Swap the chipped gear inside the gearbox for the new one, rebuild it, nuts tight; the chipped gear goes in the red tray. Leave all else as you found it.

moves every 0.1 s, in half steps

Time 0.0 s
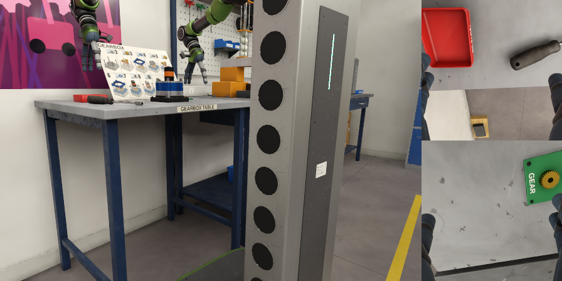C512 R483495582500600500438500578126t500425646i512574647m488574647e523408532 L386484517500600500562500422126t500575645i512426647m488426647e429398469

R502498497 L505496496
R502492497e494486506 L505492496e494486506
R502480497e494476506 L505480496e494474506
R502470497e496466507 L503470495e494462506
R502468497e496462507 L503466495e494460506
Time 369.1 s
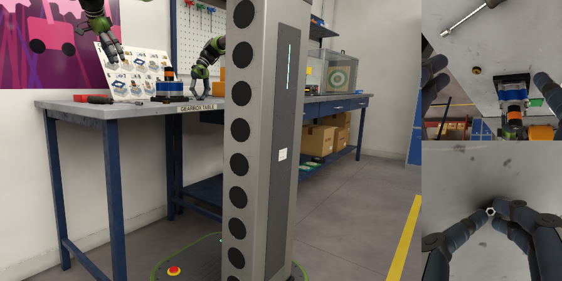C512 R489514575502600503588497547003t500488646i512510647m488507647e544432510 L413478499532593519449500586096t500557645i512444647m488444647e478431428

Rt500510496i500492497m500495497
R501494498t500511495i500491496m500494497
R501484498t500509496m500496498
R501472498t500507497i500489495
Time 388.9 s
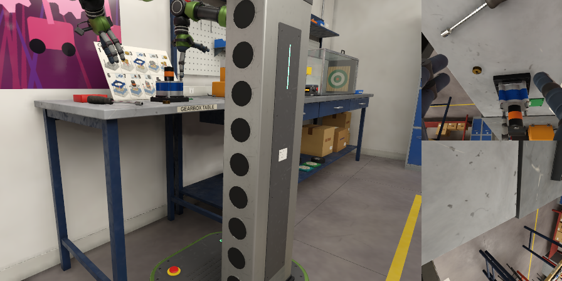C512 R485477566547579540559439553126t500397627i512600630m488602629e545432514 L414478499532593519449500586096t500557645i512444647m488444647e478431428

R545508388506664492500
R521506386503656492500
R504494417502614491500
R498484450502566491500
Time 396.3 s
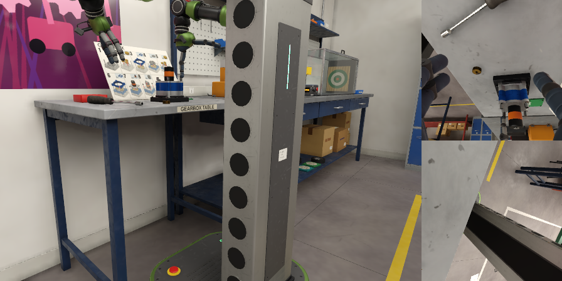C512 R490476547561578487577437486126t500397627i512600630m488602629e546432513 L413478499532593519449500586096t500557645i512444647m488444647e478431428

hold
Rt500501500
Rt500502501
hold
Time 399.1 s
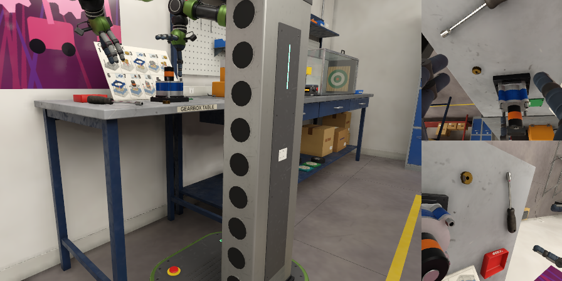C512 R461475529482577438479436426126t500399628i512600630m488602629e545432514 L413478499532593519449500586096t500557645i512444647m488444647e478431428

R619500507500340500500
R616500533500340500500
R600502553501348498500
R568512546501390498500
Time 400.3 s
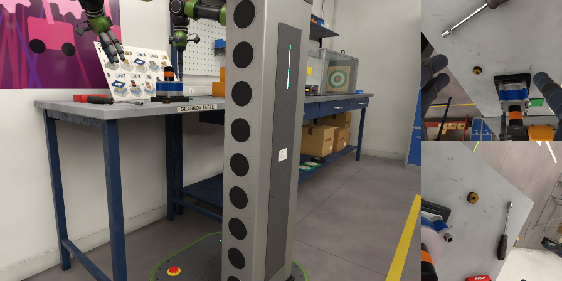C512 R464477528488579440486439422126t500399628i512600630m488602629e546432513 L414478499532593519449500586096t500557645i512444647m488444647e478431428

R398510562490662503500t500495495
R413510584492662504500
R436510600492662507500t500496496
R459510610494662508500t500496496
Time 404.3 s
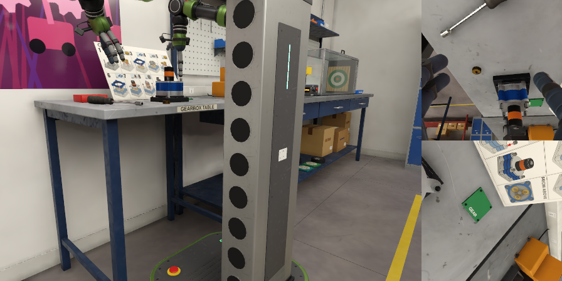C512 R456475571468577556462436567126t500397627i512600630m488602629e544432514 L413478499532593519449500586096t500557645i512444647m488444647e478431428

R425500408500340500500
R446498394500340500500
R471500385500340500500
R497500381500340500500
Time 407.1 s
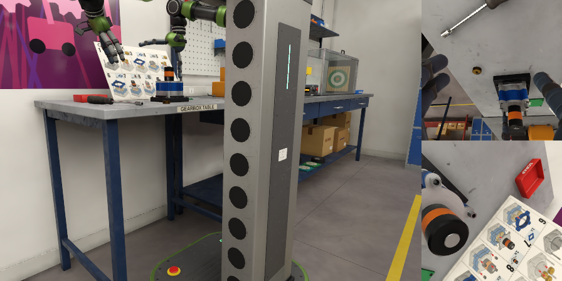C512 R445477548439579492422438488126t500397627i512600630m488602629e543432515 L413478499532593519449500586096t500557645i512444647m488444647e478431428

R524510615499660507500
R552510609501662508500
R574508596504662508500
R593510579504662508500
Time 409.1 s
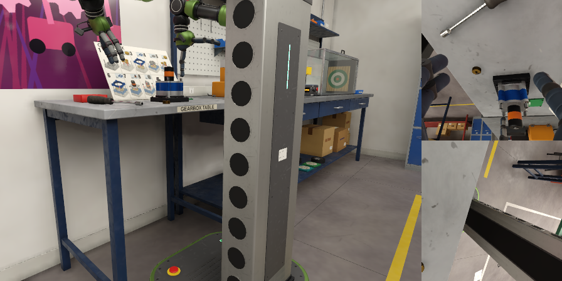C512 R490475546563577486575436483126t500398627i512600630m488602629e546432514 L413478499532593519449500586096t500557645i512444647m488444647e478431428

Rt500499499
R502498504500492500500
R507498533500452500500
R504496569500404500500
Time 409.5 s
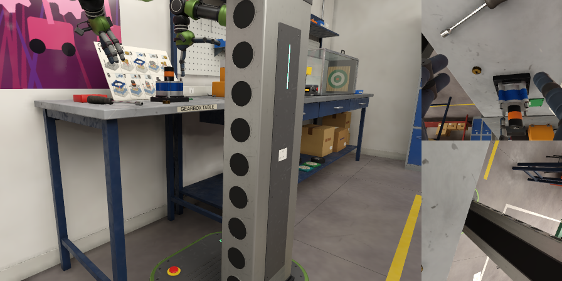C512 R491475547563577489576436487126t500398628i512600630m488602629e546432514 L413478499532593519449500586096t500557645i512444647m488444647e478431428

R493494596500366500500
R472492607500348500500
R446490608500342500500
R424490600502340501500
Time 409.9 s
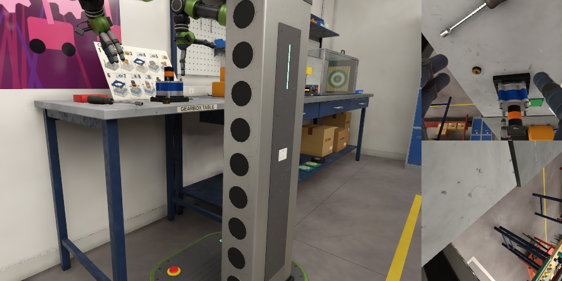C512 R487474565553577537562436544126t500398628i512600630m488602629e545432514 L413478499532593519449500586096t500557645i512444647m488444647e478431428

R404490587502340501500
R390490569502342501500
R378492549500342500500
R371494525500340500500
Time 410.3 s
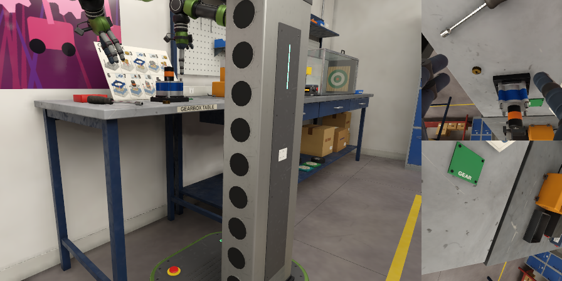C512 R469472579505577564505436577126t500398628i512600630m488602629e542432515 L413478499532593519449500586096t500557645i512444647m488444647e478431428

R369496501500340500500
R376494476500340503500
R387496452500342503500
R402496431500342503500
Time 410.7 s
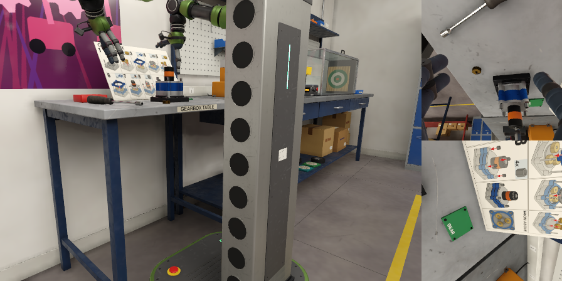C512 R447472577453577544444436552126t500398628i512600630m488602629e537432518 L413478499532593519449500586096t500557645i512444647m488444647e478431428

R421500413500340500500
R444500400500340500500
R473500392500340500500
R500502393500342500500
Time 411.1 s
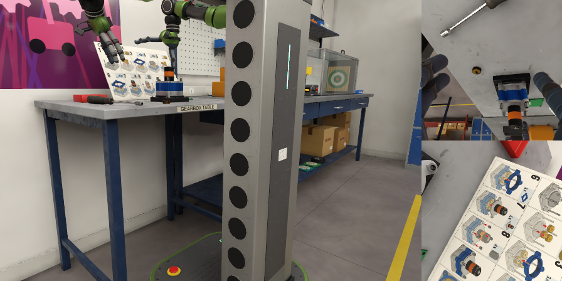C512 R436472561437577491424436489126t500398628i512600630m488602629e532432521 L413478499532593519449500586096t500557645i512444647m488444647e478431428

R529502398500342500500
R558504410500342500500
R585504427498340499500
R604504449498340499500
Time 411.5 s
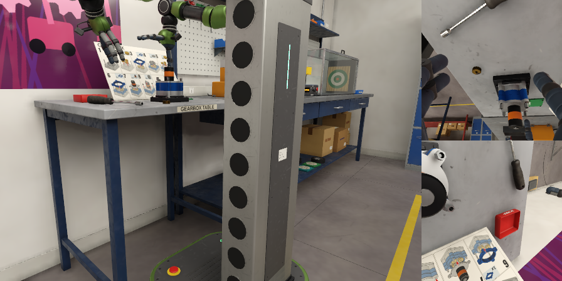C512 R443473544467577445460436434126t500398628i512600630m488602629e529432522 L413478499532593519449500586096t500557645i512444647m488444647e478431428

R613504472498340499500
R616506497500342500500
R614508523500342500500
R601510543500350500500
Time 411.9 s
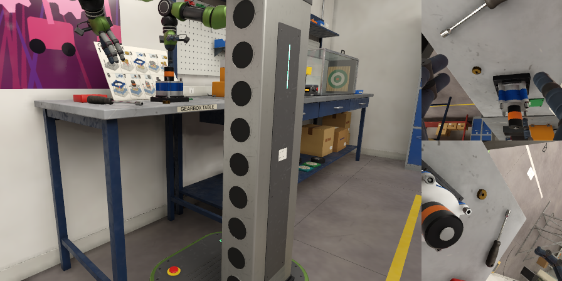C512 R462474542522577440526436428126t500398628i512600630m488602629e530432522 L413478499532593519449500586096t500557645i512444647m488444647e478431428

R572518541500390500500
R535526523500446500500
R487524484501526498500
R445518460501592498500
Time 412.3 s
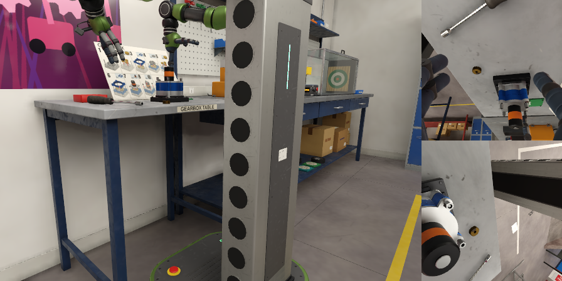C512 R471476547543578455554437444126t500399628i512600630m488602629e531432521 L414478499532593519449500586096t500557645i512444647m488444647e478431428

R413514452497636498500t500497498
R394512467492654497500
R384510493491660498500t500497497
R384510518490662500500
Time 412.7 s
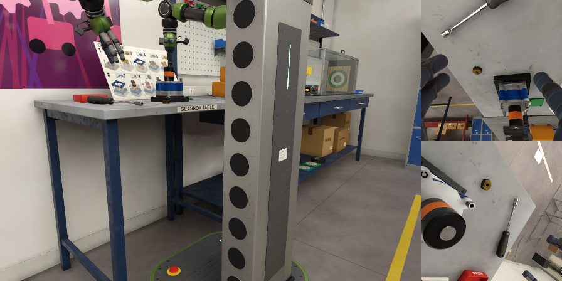C512 R454476540498579439500439421126t500398627i512600630m488602629e531432521 L414478499532593519449500586096t500557645i512444647m488444647e478431428

R391512542492662501500
R404510564490662503500t500498498
R420510582492662504500
R442510600492662507500
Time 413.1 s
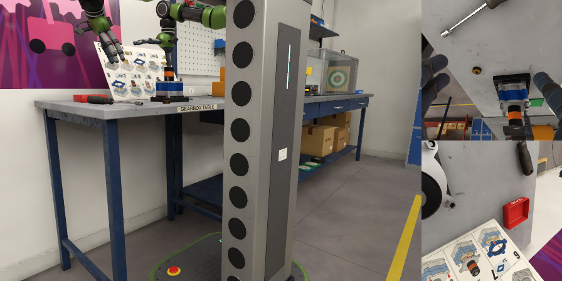C512 R436477549451579463438439450126t500397627i512600630m488602629e529432522 L413478499532593519449500586096t500557645i512444647m488444647e478431428

R466510611494662508500t500498498
R493510619494664508500
R520510617495664509500
R545510611498664509500
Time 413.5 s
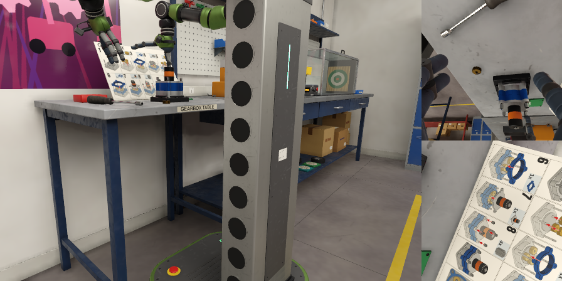C512 R432476569440579515423438517126t500397626i512600630m488602629e527431523 L413478499532593519449500586096t500557645i512444647m488444647e478431428

R569510597501664508500
R589510580504664508500
R604510559505664507500
R615510535506664505500
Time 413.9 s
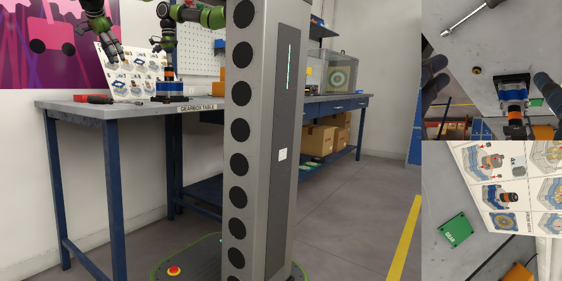C512 R445476584475579556465438571126t500397626i512600630m488602629e527431523 L414478499532593519449500586096t500557645i512444647m488444647e478431428

R621510508508664503500
R620510483509664502500
R613510457510664500500
R603510433508664499500
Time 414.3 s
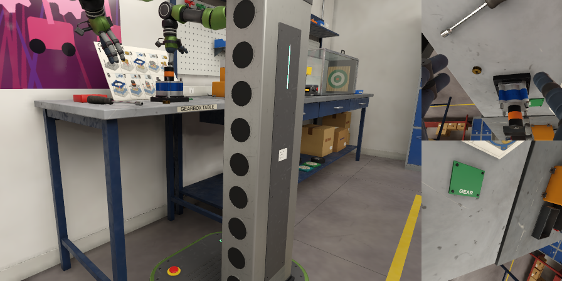C512 R465477584528579555533438571126t500397627i512600630m488602629e529431523 L414478499532593519449500586096t500557645i512444647m488444647e478431428

R585510414508664496500
R565510398507664495500
R539510386506664492500
R515506387505656491500
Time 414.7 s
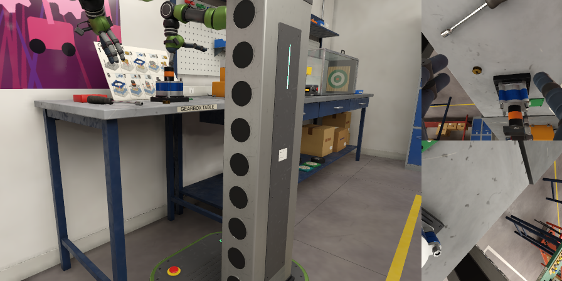C512 R477477568560579513577439519126t500397627i512600630m488602629e531432522 L414478499532593519449500586096t500557645i512444647m488444647e478431428

R501496414502616491500
R497484452502566491500
R499482482
hold
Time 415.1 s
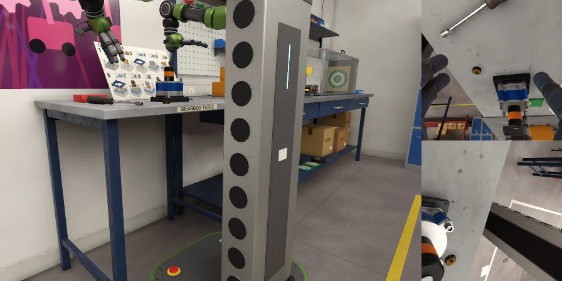C512 R477475557561577483575437480126t500397627i512600630m488602629e531432521 L413478499532593519449500586096t500557645i512444647m488444647e478431428

Rt500499499
R504496495t500499500
hold
R501500496500502500500t500501500
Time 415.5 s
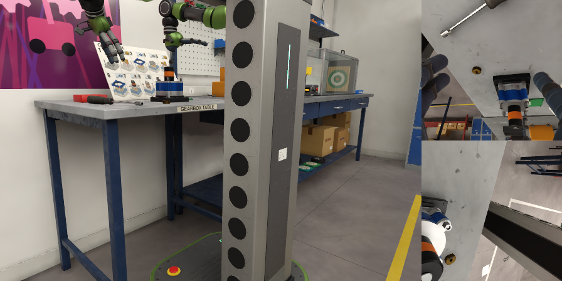C512 R477474557562577482574436479126t500396626i512600630m488602629e530432522 L413478499532593519449500586096t500557645i512444647m488444647e478431428

hold
hold
hold
R505500519500474500500t500497498
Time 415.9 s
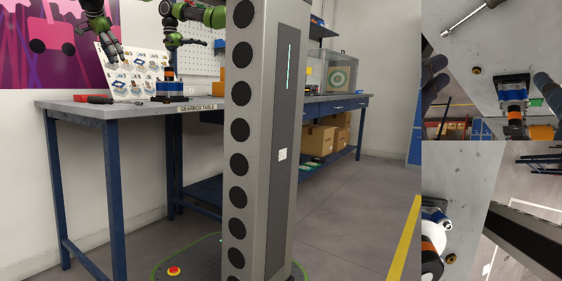C512 R477474557562577482574436478126t500401629i512600630m488602629e530432522 L413478499532593519449500586096t500557645i512444647m488444647e478431428

R506500538500450500500
R506500553500430500500
R503500561500418500500
R493500576500396500500
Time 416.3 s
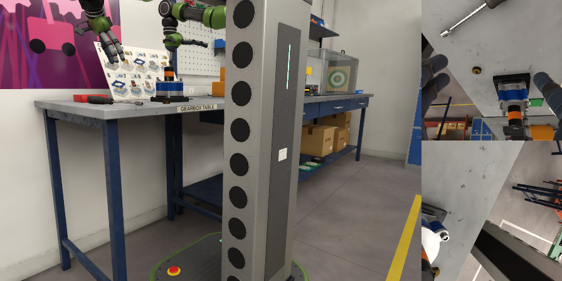C512 R477474564564577502577436503126t500397627i512600630m488602629e530432522 L413478499532593519449500586096t500557645i512444647m488444647e478431428

R472500590500370500500
R450500596500352500500
R428498586502344501500
R408498568502340501500
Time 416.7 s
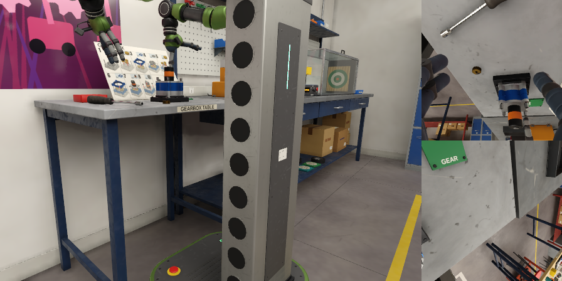C512 R471475580545577545553436555126t500397627i512600630m488602629e529432522 L413478499532593519449500586096t500557645i512444647m488444647e478431428

R395498547502340501500
R384500521500338500500
R383500497500340500500
R388498471499340502500
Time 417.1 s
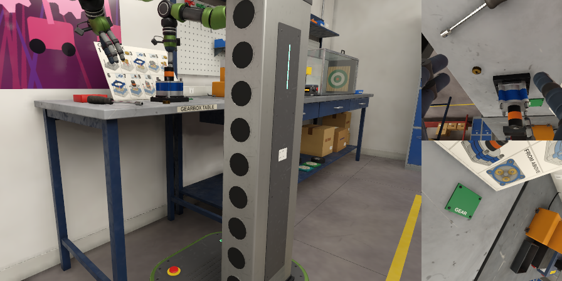C512 R452475586493577564490436576126t500397627i512600630m488602629e529431523 L413478499532593519449500586096t500557645i512444647m488444647e478431428

R397498447499340502500
R412498424499340502500
R430498404499338502500
R453498392499340502500
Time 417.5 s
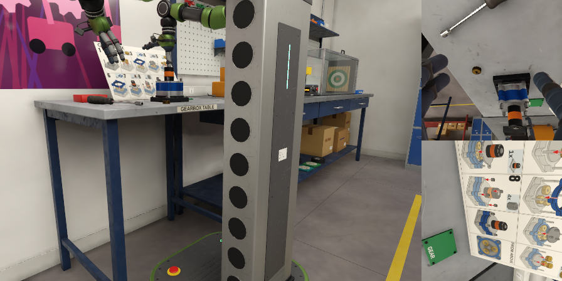C512 R435475576446577534434436540126t500397627i512600630m488602629e529431523 L413478499532593519449500586096t500557645i512444647m488444647e478431428

R477498383499340502500
R504498381499340502500
R531500382500338500500
R556500394500338500500
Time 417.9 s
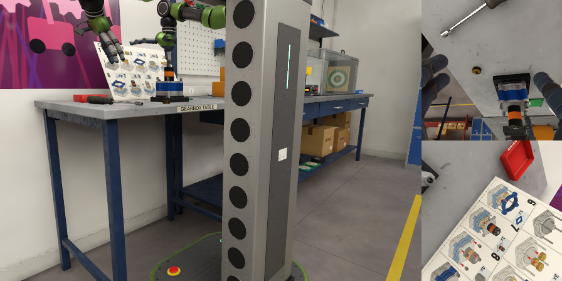C512 R433474556440577478428436474126t500397627i512600630m488602629e529431522 L413478499532593519449500586096t500557645i512444647m488444647e478431428

R577500408500340500500
R595500427500340500500
R609500448500340500500
R617498475498340499500
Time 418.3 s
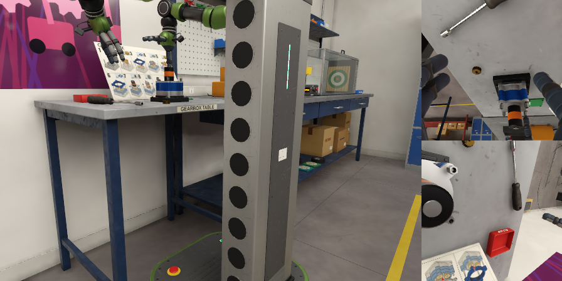C512 R447475541479577440475436427126t500397627i512600630m488602629e530432522 L413478499532593519449500586096t500557645i512444647m488444647e478431428

R618498501498340499500
R616498527498340499500
R603502548500348500500
R574512545500388500500
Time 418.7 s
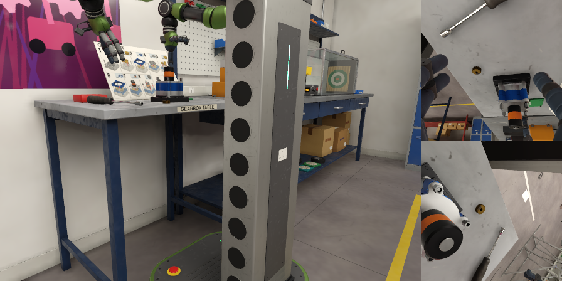C512 R467474544534577445541436435126t500397627i512600630m488602629e530432522 L413478499532593519449500586096t500557645i512444647m488444647e478431428

R536522526501444498500
R487522487501526498500
R445516460501592498500
R413514452498636499500
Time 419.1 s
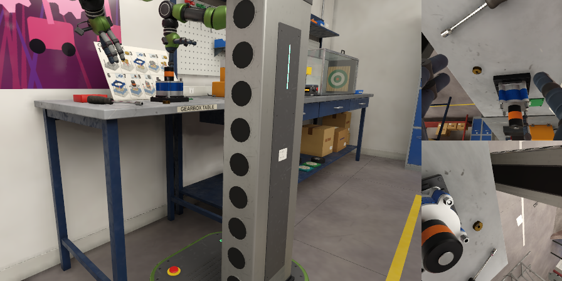C512 R468476545536578450546438437126t500398628i512600630m488602629e531432521 L414478499532593519449500586096t500557645i512444647m488444647e478431428

R394512467494654498500t500498498
R383510490493660499500
R382510517491662498500
R389510540492662501500t500498498
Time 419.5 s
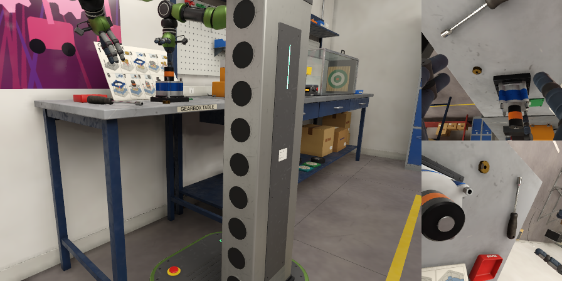C512 R449477541485579441482439423126t500398628i512600630m488602629e530432521 L413478499532593519449500586096t500557645i512444647m488444647e478431428

R401508567490662503500t500498498
R419510587493662505500t500498498
R441510604493662505500
R465510615495662506500
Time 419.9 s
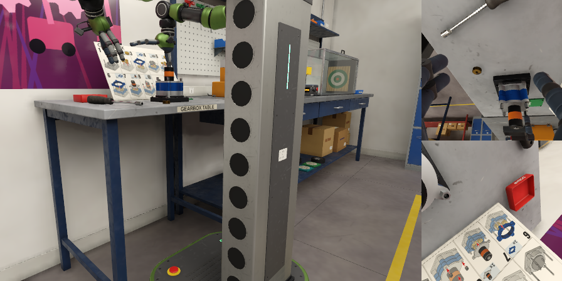C512 R433477553444579475429439466126t500397627i512600630m488602629e528431522 L413478499532593519449500586096t500557645i512444647m488444647e478431428

R493510622497662508500
R520508620498662509500
R546508613501662508500
R570508598504662508500
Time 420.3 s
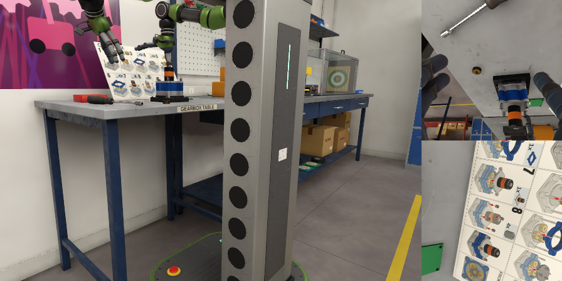C512 R434477574445579528429438535126t500397626i512600630m488602629e527431523 L413478499532593519449500586096t500557645i512444647m488444647e478431428

R591508582505662507500
R608508560505662507500
R617508536506662505500
R622510510506662502500
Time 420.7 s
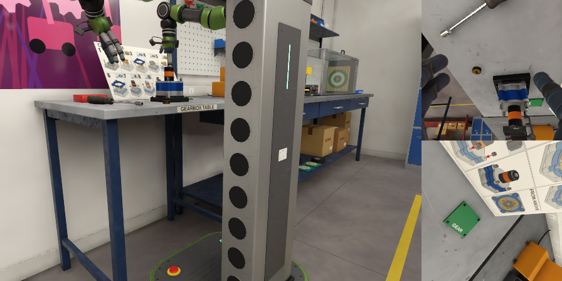C512 R449477586487578561483438577126t500397626i512600630m488602629e528431523 L413478499532593519449500586096t500557645i512444647m488444647e478431428

R620510483507662501500
R616510456507664501500
R604508432507664498500
R585508411507664495500
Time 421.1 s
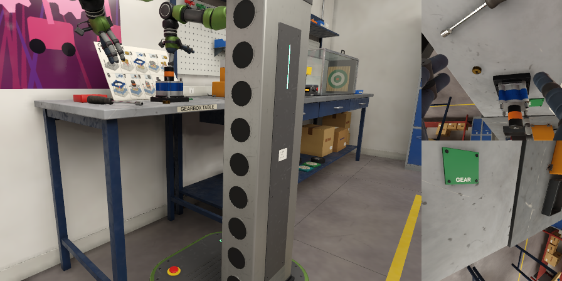C512 R469477582539579548549438562126t500397627i512600630m488602629e530432522 L414478499532593519449500586096t500557645i512444647m488444647e478431428

R563508394505664494500
R539508383505664494500
R515506384503656492500
R501494414503612492500t500498498
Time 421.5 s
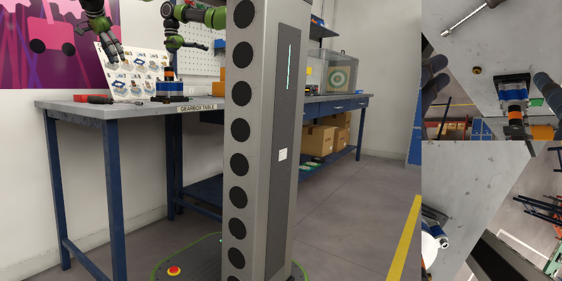C512 R478477563562579499579438500126t500398627i512600630m488602629e531432521 L414478499532593519449500586096t500557645i512444647m488444647e478431428

R496484451501564493500
R498482480t500498498
hold
Rt500499499
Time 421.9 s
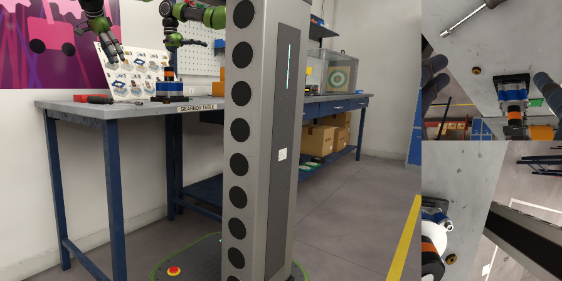C512 R477475557561577482574436479126t500397627i512600630m488602629e531432522 L413478499532593519449500586096t500557645i512444647m488444647e478431428

R504496498
hold
hold
hold
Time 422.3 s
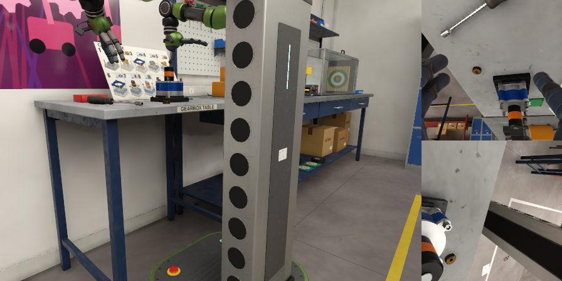C512 R477474557561577482574436479126t500397627i512600630m488602629e530432522 L413478499532593519449500586096t500557645i512444647m488444647e478431428

R506500535501450498500
R504502572501400498500
R494502602500360500500
R472502607500346500500
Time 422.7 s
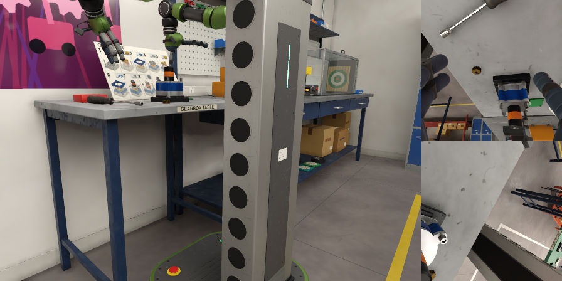C512 R477475566564576508576435510126t500398627i512600630m488602629e530432522 L413478499532593519449500586096t500557645i512444647m488444647e478431428

R448500602500342500500
R425500589500340500500
R406500571500338500500
R393500548500338500500
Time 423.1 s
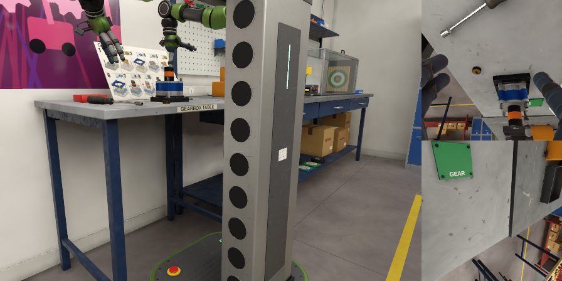C512 R467475583534577554540436565126t500398627i512600630m488602629e529431522 L413478499532593519449500586096t500557645i512444647m488444647e478431428

R387498523500340503500
R384498495499340502500
R388498471499340502500
R395500446500340500500
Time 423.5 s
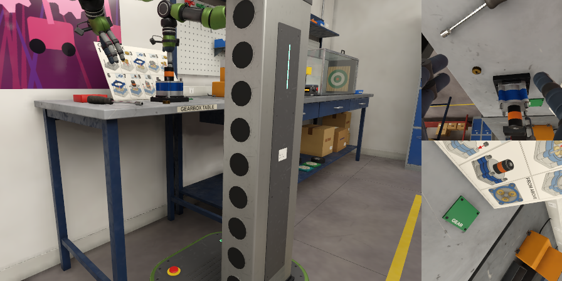C512 R447475585479577560474436572126t500398627i512600630m488602629e529431523 L413478499532593519449500586096t500557645i512444647m488444647e478431428

R411500425499340502500
R429500406499340502500
R454498390499338502500
R479498381499338502500
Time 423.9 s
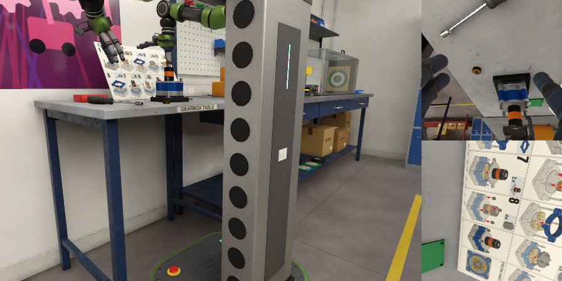C512 R432475571440577521427436525126t500398627i512600630m488602629e528431523 L413478499532593519449500586096t500557645i512444647m488444647e478431428

R506500380500338500500
R530500384500340500500
R556500394500340500500
R577498408498340499500
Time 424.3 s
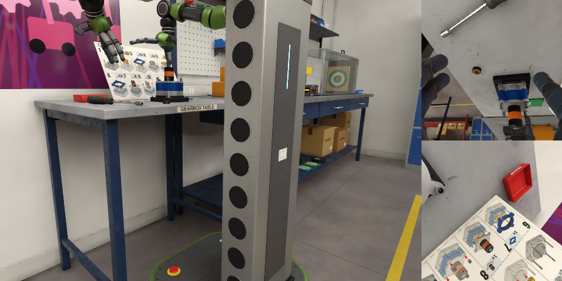C512 R435475551446577466435436458126t500398627i512600630m488602629e529432522 L413478499532593519449500586096t500557645i512444647m488444647e478431428

R595498427498340499500
R608498450498340499500
R617500475498340499500
R618500501498340499500
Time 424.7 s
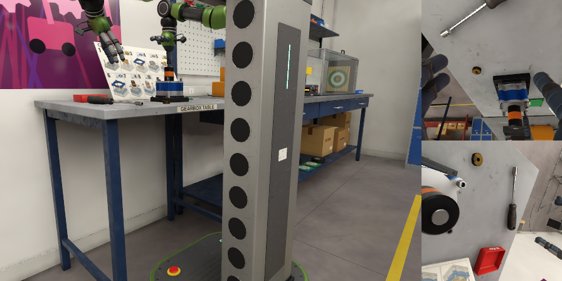C512 R452475540493577436492436424126t500398627i512600630m488602629e530432522 L413478499532593519449500586096t500557645i512444647m488444647e478431428

R617500529498338499500
R604502549500346500500
R572512544500388500500
R534522524500446500500
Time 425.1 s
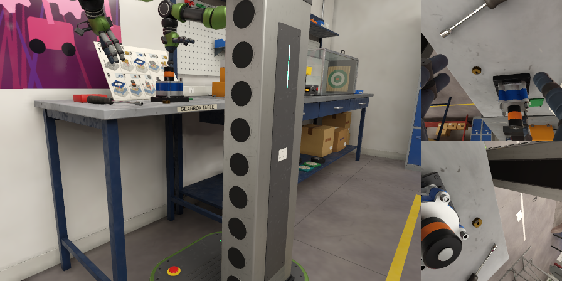C512 R470475546543577452551436443126t500398627i512600630m488602629e530432522 L413478499532593519449500586096t500557645i512444647m488444647e478431428

R488522486500526500500
R445518460500592500500t500499499
R413514452497636498500
R392512466494656498500t500498498
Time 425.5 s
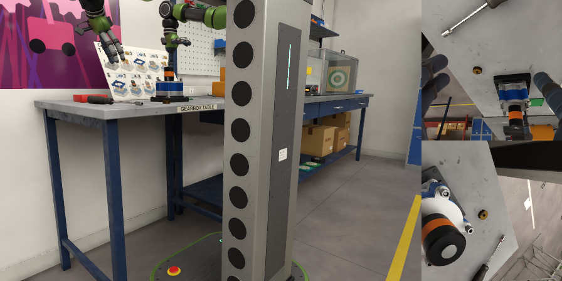C512 R464477542525579444533439428126t500398628i512600630m488602629e531432521 L414478499532593519449500586096t500557645i512444647m488444647e478431428

R383512490492660497500
R384512515491662498500
R389510540490662500500t500497497
R402510566489662504500
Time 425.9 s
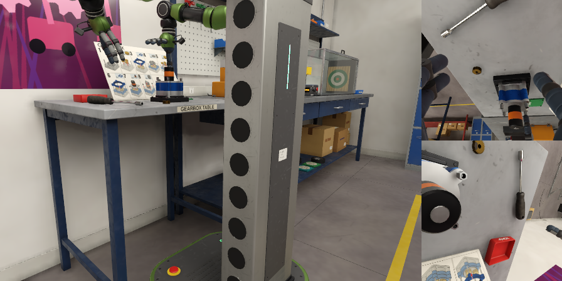C512 R444477543472580446465439429126t500398628i512600630m488602629e530432522 L413478499532593519449500586096t500557645i512444647m488444647e478431428

R419510587491662505500t500496497
R440510603492662507500
R464512614495662506500
R494512620497662508500t500498498
